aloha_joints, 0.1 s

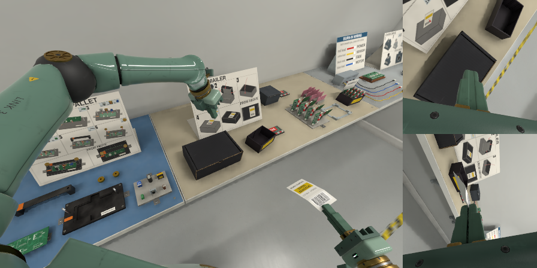R joints 41 82 -105 122 -70 -61 65, 351 -299 155, 90 40 -17, 13 12 98, 0. L joints 97 23 -106 71 120 -64 38, 597 79 242, 22 -34 -92, -44 -87 21, 0. Torso joints 444. Base. Camera 113 18 633, 68 16 -72, 23 -97 0
[1.696, 0.397, -1.849, 1.243, 2.102, -1.112, 0.661, 0.00, 0.709, 1.423, -1.837, 2.136, -1.225, -1.059, 1.132, 0.00, 0.444, 0.000, 0.000, 0.000]

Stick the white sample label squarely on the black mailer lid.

[1.673, 0.366, -1.961, 1.300, 1.835, -0.975, 0.848, 0.00, 0.724, 1.292, -1.787, 2.165, -1.042, -1.045, 0.928, 0.00, 0.444, 0.000, 0.000, 0.001]
